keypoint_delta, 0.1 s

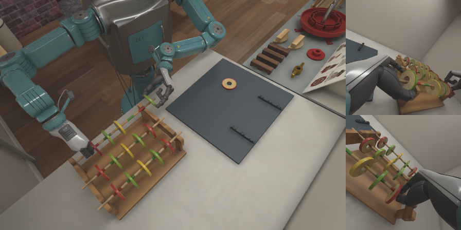R -320 628 292, 0 100 0, 71 0 -70, 0, tips 16 36 125, 17 54 126, 6 45 67. L -122 627 495, -65 27 -71, -74 1 67, 41, tips 15 -8 124, 15 -85 125, 7 -44 66. Base. Camera 742, -6 83 56, 100 7 0

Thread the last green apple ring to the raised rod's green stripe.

R500477500497499503503499497t500507498i501494498m500500500 L495472495512508492490509512t501494500i500505500m500500500 B500500500
